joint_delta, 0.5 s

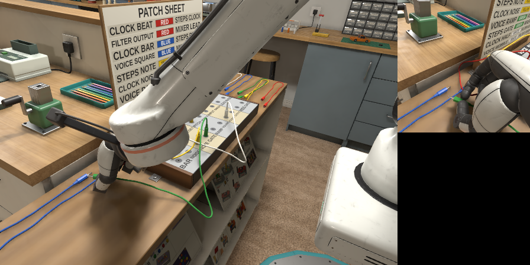R joints -43 29 110 -82 58 146, 612 287 31, 40 18 -90, 50 -86 5, 0, tips 24 53 155, 26 78 157, 9 63 92, -14 59 82, -31 58 74. Torso joints 459. Base. Camera 234 579 421, 40 -76 -51, -87 -50 6

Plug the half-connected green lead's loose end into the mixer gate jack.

R520394558497434446501t501510495i502490495m500500498r500502498l500500499
